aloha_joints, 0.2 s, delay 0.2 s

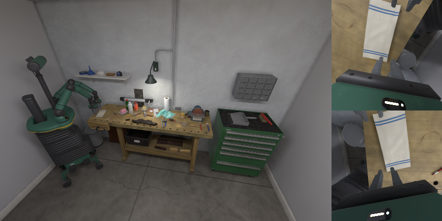R joints -19 35 8 109 -8 36 -22, 442 -21 57, 0 0 -100, 81 -59 0, 27. L joints 6 46 24 92 -24 47 -98, 538 107 57, 0 0 -100, -81 59 0, 27. Torso joints 676. Base. Camera 174 -1995 1163, 54 65 -53, 77 -64 0
[0.112, 0.810, 0.425, 1.600, -0.420, 0.819, -1.716, 0.25, -0.324, 0.616, 0.136, 1.906, -0.139, 0.625, -0.389, 0.25, 0.676, 0.000, 0.000, 0.000]

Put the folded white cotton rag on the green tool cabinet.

[0.090, 0.880, 0.394, 1.590, -0.443, 0.758, -1.684, 0.25, -0.322, 0.705, 0.127, 1.882, -0.160, 0.563, -0.405, 0.25, 0.676, 0.000, 0.000, 0.000]
